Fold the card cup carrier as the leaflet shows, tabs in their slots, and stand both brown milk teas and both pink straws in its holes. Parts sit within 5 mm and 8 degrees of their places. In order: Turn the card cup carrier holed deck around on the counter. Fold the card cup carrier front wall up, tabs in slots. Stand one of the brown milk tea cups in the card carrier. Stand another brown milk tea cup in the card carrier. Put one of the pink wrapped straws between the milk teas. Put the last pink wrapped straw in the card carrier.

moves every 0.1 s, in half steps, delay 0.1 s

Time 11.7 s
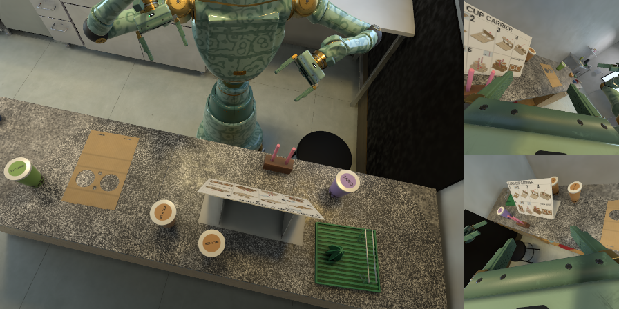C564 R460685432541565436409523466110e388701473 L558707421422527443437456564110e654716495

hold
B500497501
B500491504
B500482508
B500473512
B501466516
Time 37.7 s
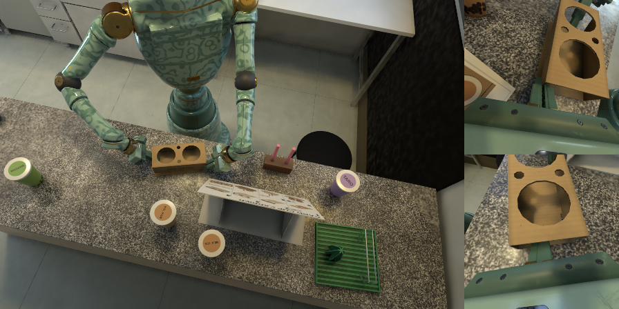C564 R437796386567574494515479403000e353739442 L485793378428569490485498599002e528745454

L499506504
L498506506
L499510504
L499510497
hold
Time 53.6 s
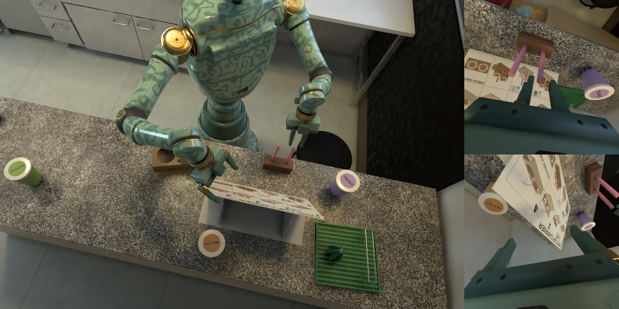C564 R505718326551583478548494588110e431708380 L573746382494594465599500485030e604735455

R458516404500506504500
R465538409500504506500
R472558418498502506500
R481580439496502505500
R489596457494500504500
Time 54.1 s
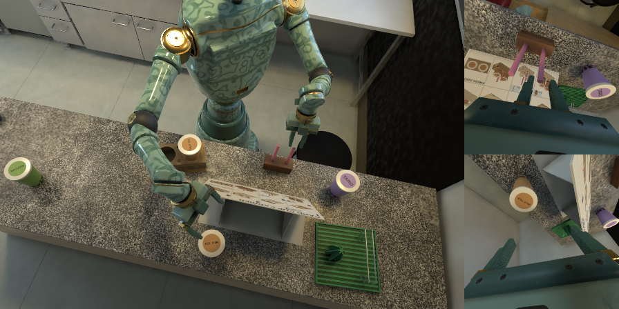C564 R495728302548585477550495586110e443708377 L573746382495593464599500485030e604735455

R495604474493498502500
R496606488493498502500
R499600497494498500500
R502584501
R502550501496500500500
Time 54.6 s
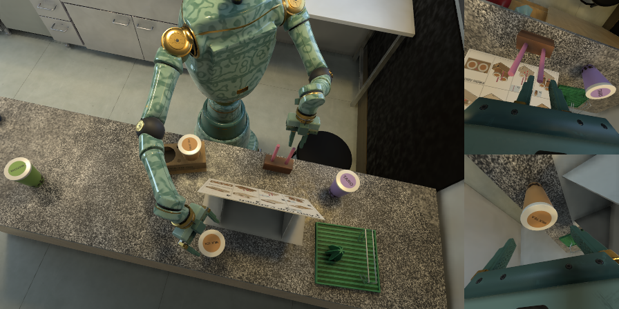C564 R494756297548584475548499587110e444720379 L573746382495593464599500485030e604735455

R501518503
hold
R499500502500500500500
hold
hold
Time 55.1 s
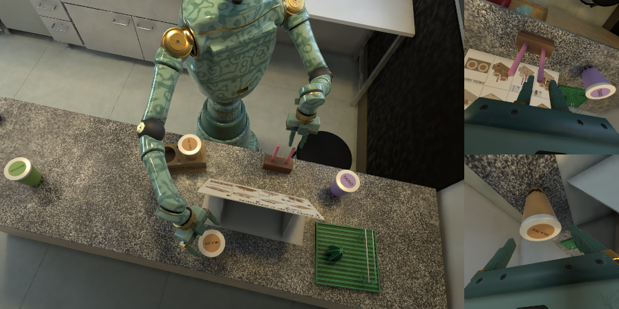C564 R494760297548584473548500587110e444722380 L573746382495593464599500485030e604735455

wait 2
R502498501 L499498502
hold
L501498503
R499498502
hold
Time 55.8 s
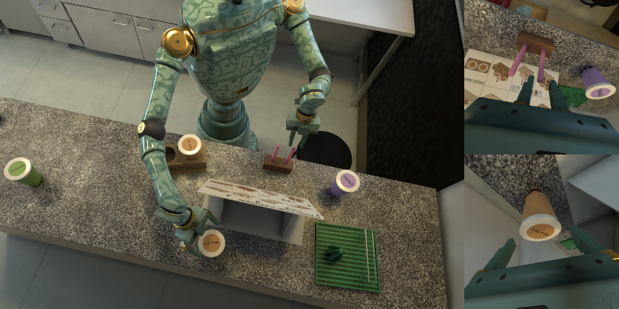C564 R494760297548584473548500587110e444721380 L573746382495593464599500485030e604735455

hold
R506518496
R514538491
R521546489
R522542487
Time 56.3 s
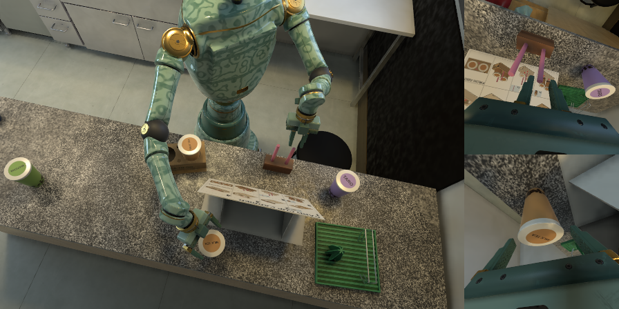C564 R497767295548584474548500588110e449723379 L573746382495593464599500485030e604735455

R519532490500500500500
R513522494
R508510497
hold
hold
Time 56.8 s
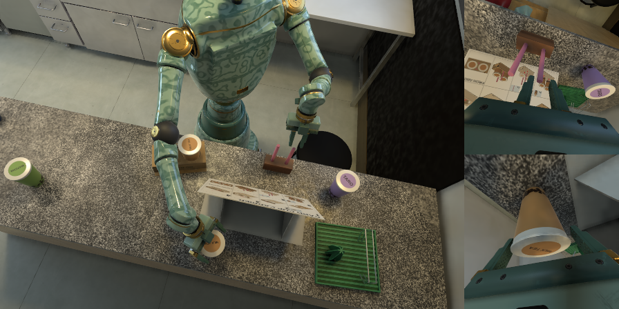C564 R500772294548584474548500588110e456722378 L573746382495593464599500485030e604735455

R497500501500500500472
hold
hold
hold
R501494503
R501476503
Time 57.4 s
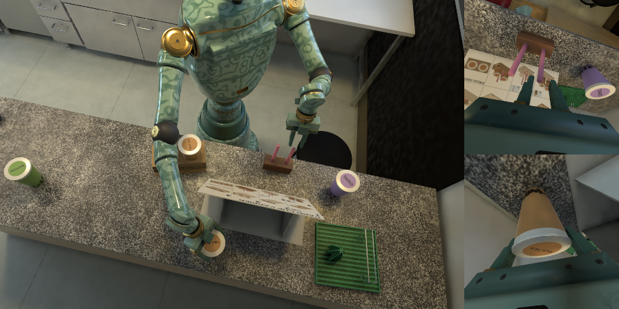C564 R500773294548584474548500588093e456722378 L573746382495593464599500485030e604735455

R500452500
R500424500
R499402502
R497390501
R499394502
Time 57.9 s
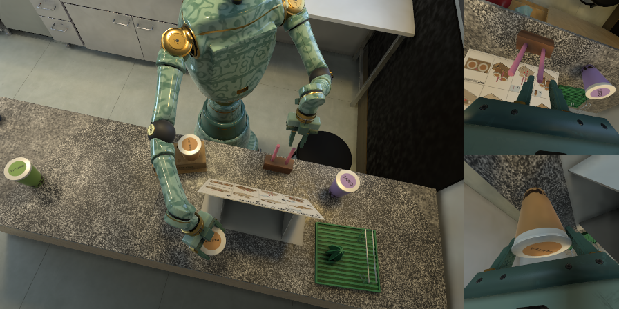C564 R500755294548584474548500588093e452716376 L573746382495593464599500485030e604735455

R499406502
R499424502
R499454502
hold
hold
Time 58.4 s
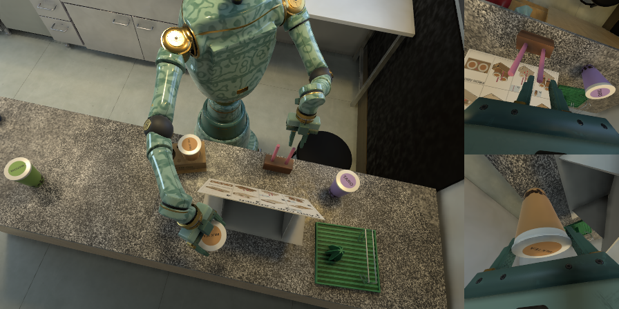C564 R500737294548584474548500588093e453709375 L573746382495593464599500485030e604735455

hold
L494518498
L490538492
L492546488e470532505
L494544487e472530506
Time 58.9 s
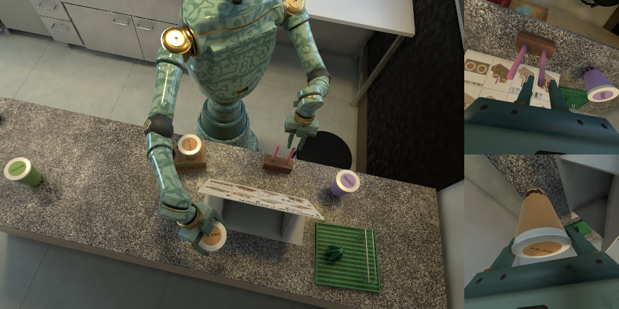C564 R500737294548584474548500588093e453709375 L572752381495593465599500485030e600740456

L497534490
L498524493
L499512497
hold
hold
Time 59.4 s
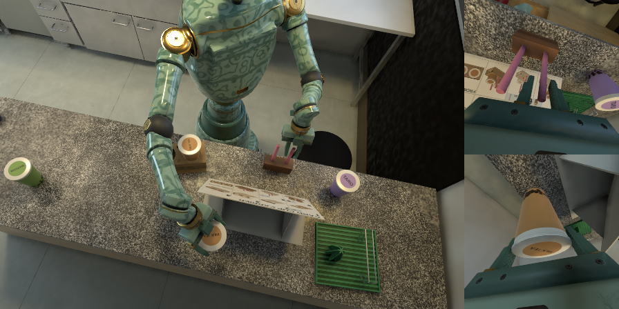C564 R500738294548584474548500588093e453709375 L571759378495593465599500485030e597743457

L501498503500500500478
hold
hold
hold
L499496502
L499480502
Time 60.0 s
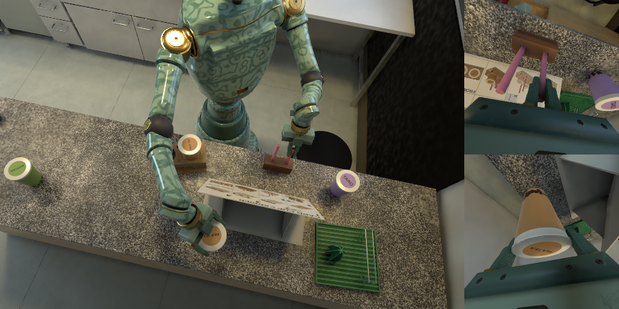C564 R500738294548584474548500588093e453709375 L571759378495593465599500485012e598743457

L499462502
L499444502
L500432504
L508424507
L518426515
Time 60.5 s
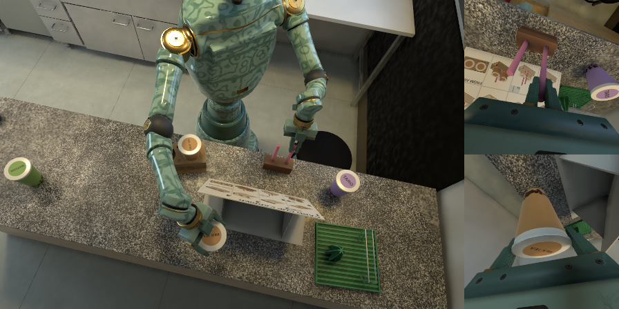C564 R500738293548584474548500588093e453709375 L572746379495593464599500485012e602733452

L540454535e562460518
L564486555e574486548
L576502564e568506561
L580504566e563508565
L578502565e557506568
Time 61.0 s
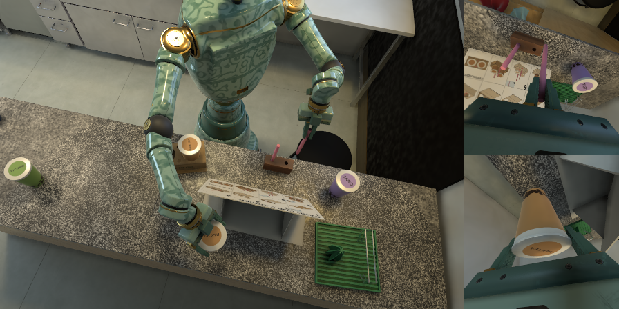C564 R500738294548584474548500588093e453709375 L586738390495593464599500485012e619729464

L578502565e551506572
L578506565e544508573
L578508563e538510573
L581510562e533512575
L578512558e525512572
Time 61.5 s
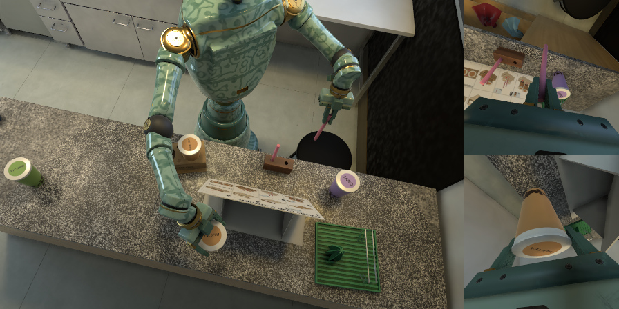C564 R500738294548584474548500588093e453709375 L608739407495593464599500485012e630732484

L566512550e517510560
L553510540e512506547
L532504523
hold
L499500502500500500500
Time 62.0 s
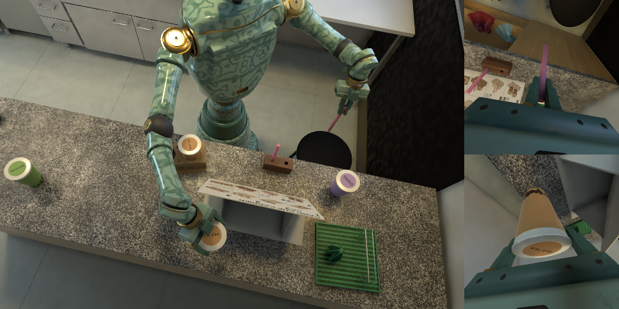C564 R500737294548584474548500588093e453709375 L622742417495593465599500485012e633733494

hold
hold
B498498498
B495494496
B491489493
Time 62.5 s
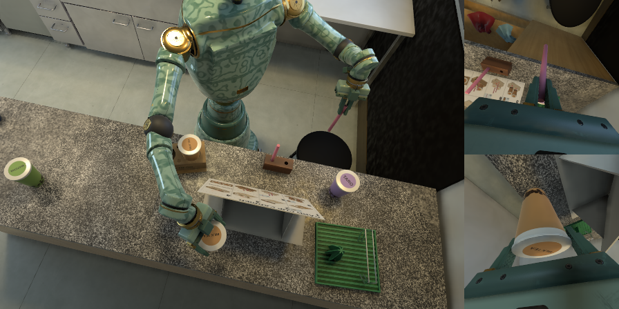C564 R499738294548584474549500587093e450709376 L621742417494593465599500484012e632733494

B486484489
B482480485
B479476483
B476472481
B474469479
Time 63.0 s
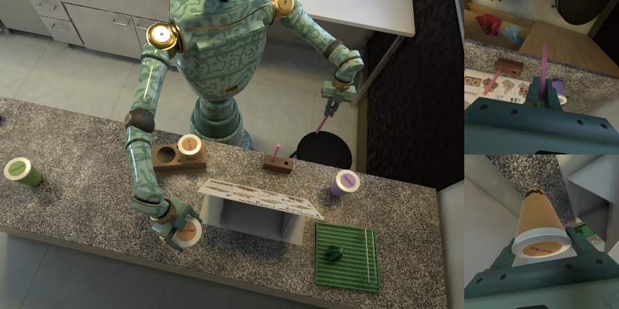C564 R474737297546584471553500585093e428709382 L603742414493593465598500479012e616733490

B471467477
B469465475
B468464474
B466462473
B466462473
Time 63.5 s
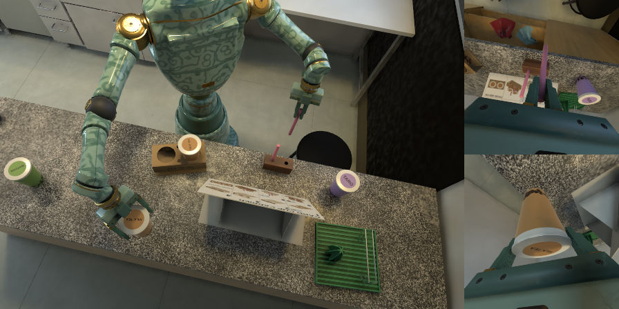C564 R431738307543584467561500579093e393709396 L570742411489593466595500470012e590733485

B466462473
B467462474
B469464475
B470466476
B472468478
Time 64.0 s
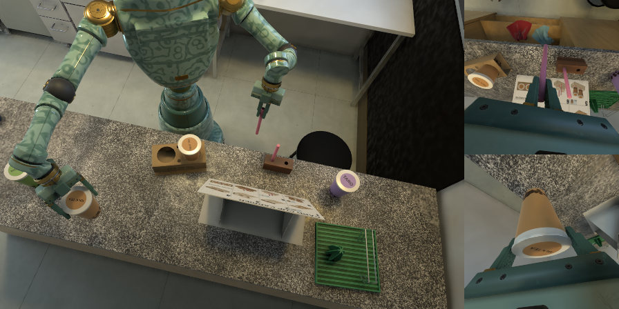C564 R386738322540584463568500573093e357709414 L534742411486593467592500461012e562733483

B475471480
B477474482
B480478484
B485482487
B489486491
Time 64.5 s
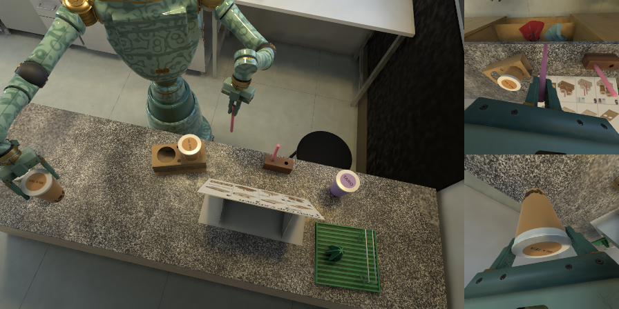C564 R355737335537584460573500568093e335709428 L510742414484593468589500454012e544733483

B492491494
B496496497
hold
hold
hold
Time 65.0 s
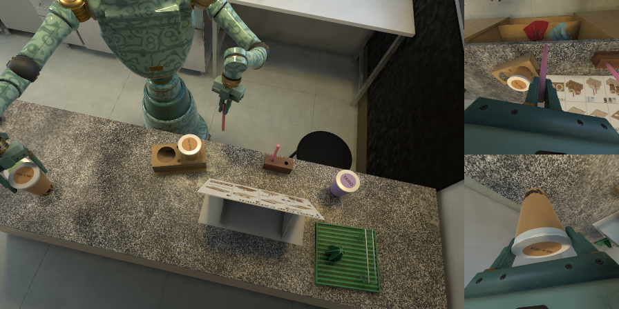C564 R349737338537584460574500567093e331709431 L505742415483593468588500453012e541733484

hold
hold
hold
hold
hold
